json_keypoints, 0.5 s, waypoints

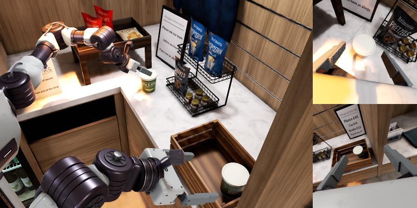R 705 83 351, 66 56 -50, 64 -77 0, 104. L 305 714 156, 31 68 -67, 91 -41 1, 104. Camera 721 -264 868, -24 71 -66, 95 33 0
{"right": {"points": [625.2, 16.6, 410.7, 664.9, 130.9, 350.7, 744.8, 36.0, 350.9]}, "left": {"points": [268.7, 633.0, 236.5, 362.0, 689.1, 156.5, 248.7, 739.4, 155.8]}}

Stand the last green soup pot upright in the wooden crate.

{"right": {"points": [625.3, 16.7, 410.7, 665.0, 131.0, 350.7, 744.8, 36.1, 350.9]}, "left": {"points": [299.1, 692.4, 155.4, 392.4, 748.4, 75.3, 279.1, 798.8, 74.6]}}
